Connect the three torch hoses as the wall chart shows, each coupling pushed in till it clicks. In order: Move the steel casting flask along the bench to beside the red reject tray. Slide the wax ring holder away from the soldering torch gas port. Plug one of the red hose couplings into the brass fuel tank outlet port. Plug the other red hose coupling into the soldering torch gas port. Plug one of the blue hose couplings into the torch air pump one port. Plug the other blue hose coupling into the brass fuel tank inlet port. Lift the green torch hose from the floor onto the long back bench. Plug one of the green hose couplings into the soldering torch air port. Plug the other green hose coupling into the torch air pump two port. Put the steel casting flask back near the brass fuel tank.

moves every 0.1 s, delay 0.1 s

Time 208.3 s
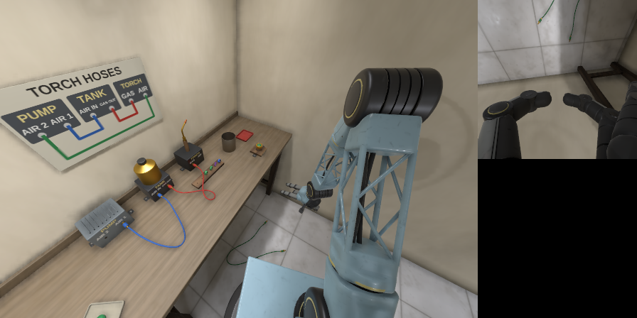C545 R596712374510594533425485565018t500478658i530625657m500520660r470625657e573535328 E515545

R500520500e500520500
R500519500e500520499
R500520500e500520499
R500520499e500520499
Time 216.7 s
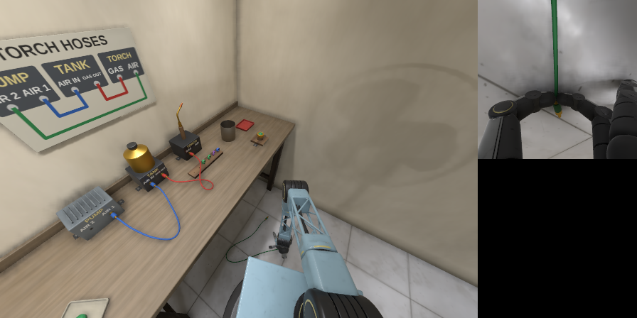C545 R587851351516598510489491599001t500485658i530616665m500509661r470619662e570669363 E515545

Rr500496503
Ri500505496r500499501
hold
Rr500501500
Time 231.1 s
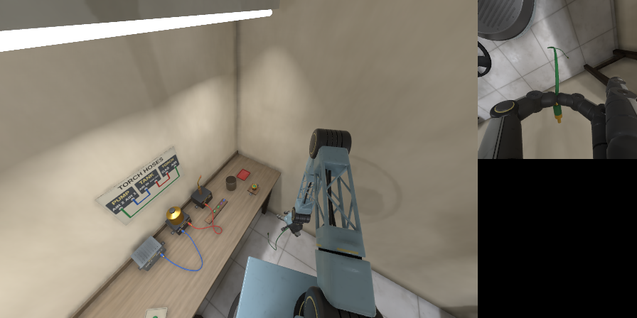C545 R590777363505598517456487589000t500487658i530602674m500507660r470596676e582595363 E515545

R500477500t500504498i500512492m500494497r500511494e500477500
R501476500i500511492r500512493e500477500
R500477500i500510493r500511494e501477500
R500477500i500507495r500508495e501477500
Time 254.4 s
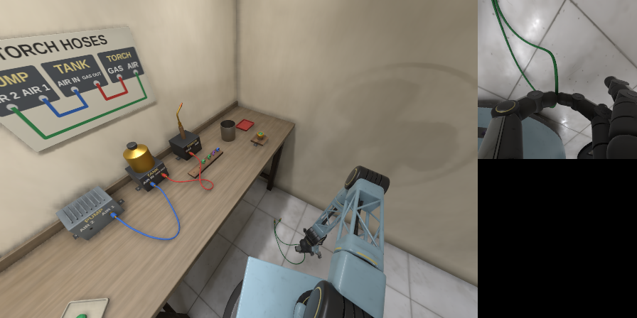C545 R618813336505600495600495497000t500488659i530595676m500508661r470594676e629631348 E515545

R489467534502499503500
R490468532502499503500
R492472529502499502500
R493476525
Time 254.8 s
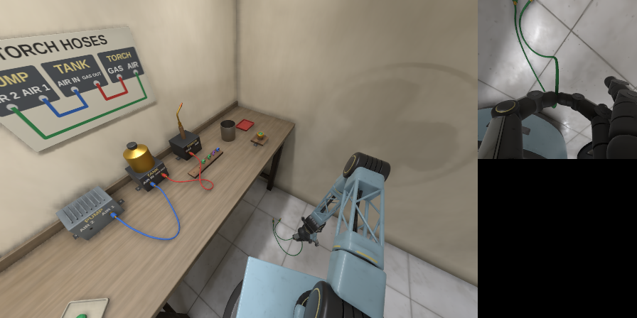C545 R613798350502600499600498498000t500488659i530595676m500508661r470594676e622616352 E515545

R494482520501500501500
R495486515
R498492508
hold
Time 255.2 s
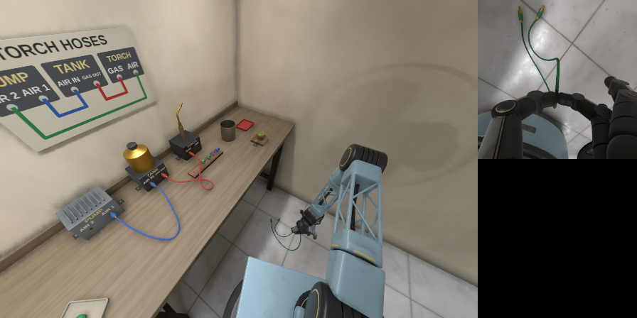C545 R610791358500600500600500498000t500488659i530595676m500508661r470594676e615607354 E515545

hold
hold
hold
hold
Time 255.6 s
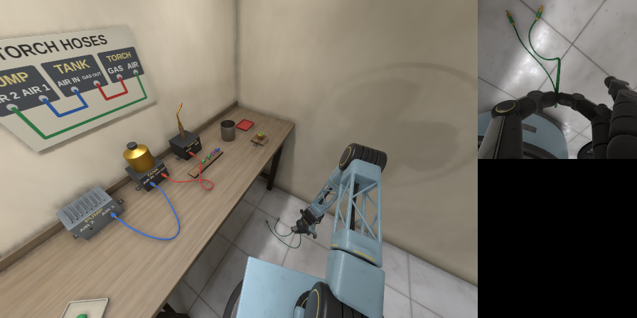C545 R611791358500600500600500498000t500488659i530595676m500508661r470594676e614606354 E515545

hold
R500498500
R500495500e500495500
R500491500e500491500
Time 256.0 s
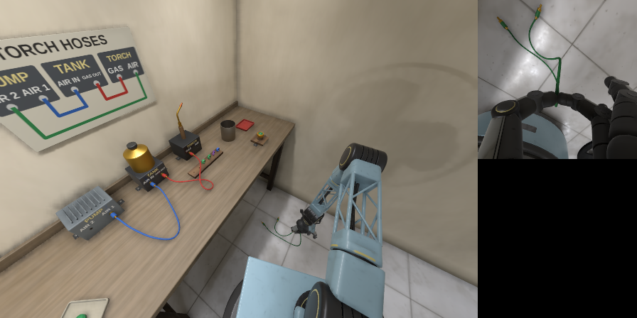C545 R611790358500600500600500498000t500488659i530595676m500508661r470594676e614606354 E515545

R500488500e500489500
R500486500e500486500
R500482500e500483500
R500479500e500479500
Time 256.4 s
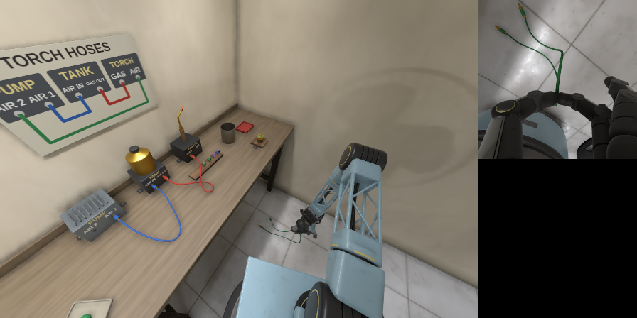C545 R611790358500600500600500498000t500488659i530595676m500508661r470594676e614607354 E515545

R500477500e500477500
R500474500e500474500
R500474500e500474499
R500479500e500479500
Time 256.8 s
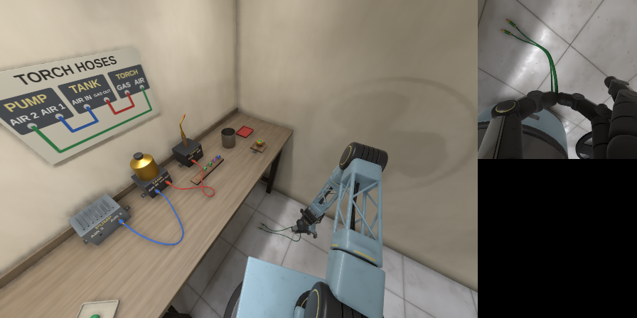C545 R611789359501600500600499498000t500488659i530595676m500508661r470594676e614606354 E515545

R500480499e500480500
R500479500e500479500
R500479500e500479500
R500479500e500479500
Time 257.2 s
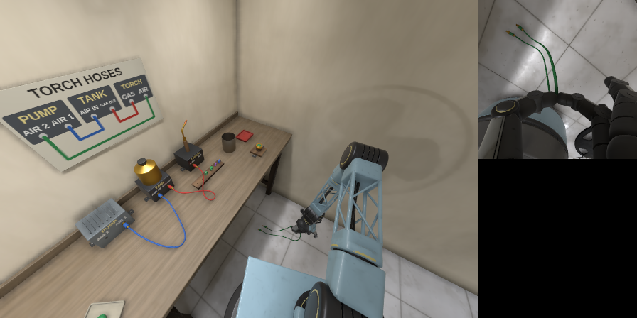C544 R611789359500600500600500498000t500488659i530595676m500508661r470594676e614606354 E515545

R500480500e500480500
R500481500e500481500
R500481500e500481500
R500480500e500480500
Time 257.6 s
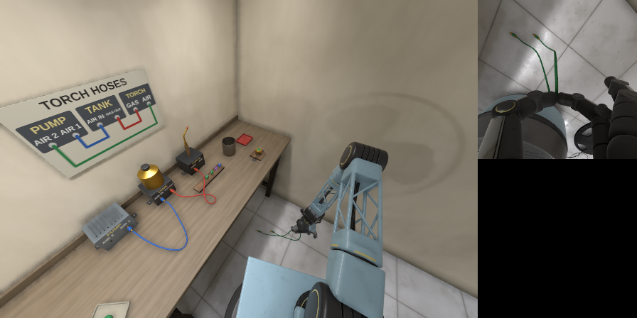C545 R611789358500600500600500498000t500488659i530595676m500508661r470594676e614606354 E515545

R500480500e500481500
R500481500e500481500
R500480500e500481500
R500480500e500480500
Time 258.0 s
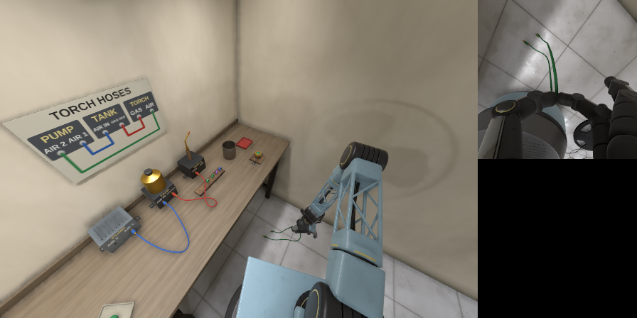C545 R611789358500600500600500498000t500488659i530595676m500508661r470594676e614606354 E515545

R500480500e500480500
R500480500e500480500
R500480500e500480500
R500480500e500480500
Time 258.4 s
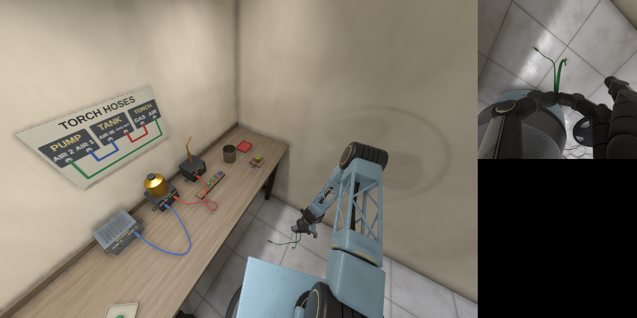C545 R611789359500600500600500498000t500488659i530595676m500508661r470594676e614606354 E515545

R500480500e500480500
R500480500e501480500
R500478500e501479500
R500477500e500477500
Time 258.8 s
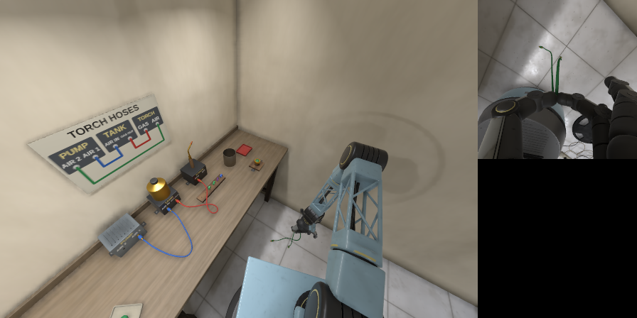C545 R611789358500600500600500498000t500488659i530595676m500508661r470594676e614606354 E515545

R500478500e500479500
R500479499e500479500
R500479500e500479500
R500478500e500478500
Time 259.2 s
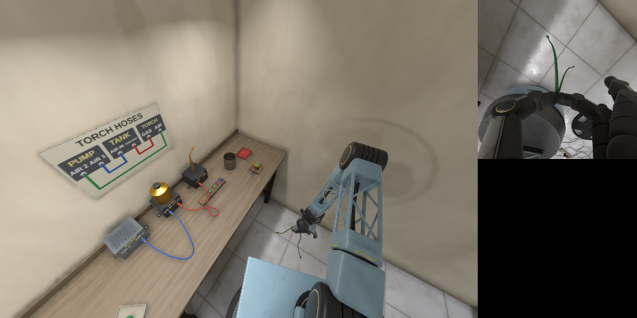C545 R611789358500600500600500498000t500488659i530595676m500508661r470594676e614606354 E515545

R500478500e501478500
R500478500e501478500
R500477500e500477500
R500477500e500478500
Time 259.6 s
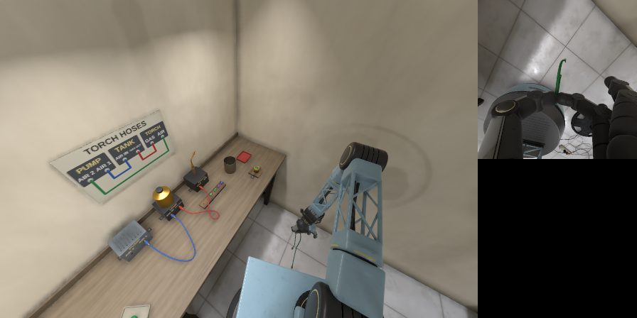C545 R611789358500600500600500498000t500488659i530595676m500508661r470594676e614606354 E515545

R500477500e500477500
R500477500e500477500
R500477500e500477500
R500478500e501478500
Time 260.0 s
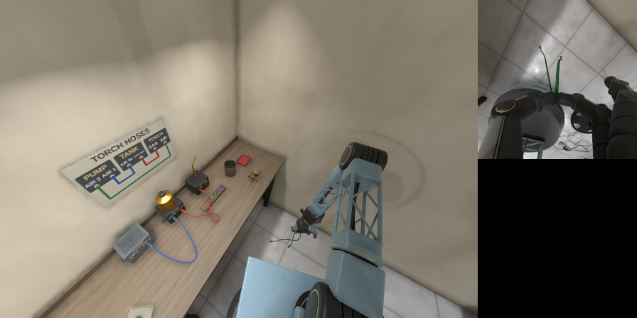C545 R611789358500600500600500498000t500488659i530595676m500508661r470594676e614606354 E515545

R500479500e501480500
R500482500e501482500
R500485500e501485500
R500489500e501489500
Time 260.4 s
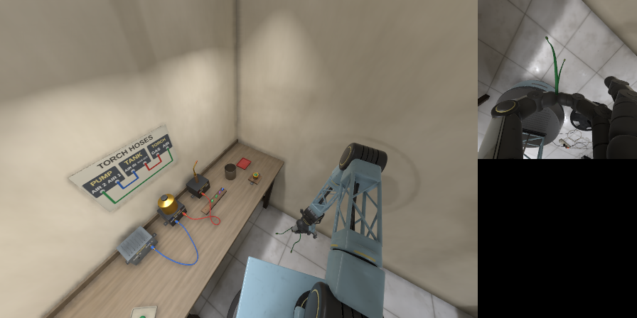C544 R611791358500600500600500498000t500488659i530595676m500508661r470594676e614607354 E515545

R500491500
Re500495500
R500497500
hold
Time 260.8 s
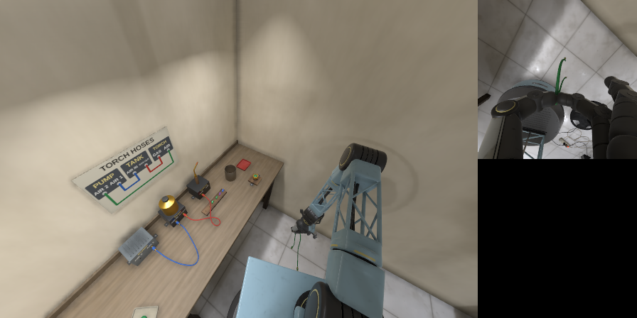C544 R611791358500600500600500498000t500488659i530595676m500508661r470594676e614607354 E515545

hold
hold
hold
hold
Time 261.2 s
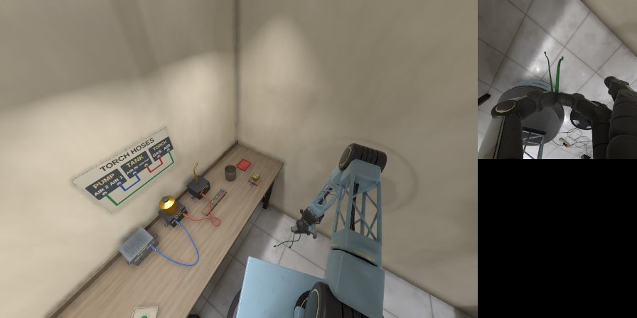C545 R611791358500600500600500498000t500488659i530595676m500508661r470594676e614607354 E515545

hold
hold
hold
hold
